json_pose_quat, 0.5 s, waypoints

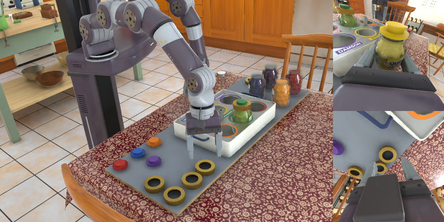R 549 -453 79, 4 -9 -99, 92 40 0, 70. L 393 -74 76, 17 -97 -17, -98 -17 0, 70. Base. Camera 796 -1200 660, -38 79 -48, 92 38 -10
{"right": {"position": [0.549, -0.453, 0.079], "rotation": [0.043, 0.547, 0.836, -0.027], "gripper": 0.070}, "left": {"position": [0.393, -0.074, 0.076], "rotation": [0.414, 0.585, -0.492, 0.495], "gripper": 0.070}, "base": [0.000, 0.000, 0.000]}

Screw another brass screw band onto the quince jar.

{"right": {"position": [0.549, -0.452, 0.028], "rotation": [0.041, 0.546, 0.836, -0.031]}, "left": {"position": [0.393, -0.074, 0.077], "rotation": [0.414, 0.584, -0.491, 0.496], "gripper": 0.058}}
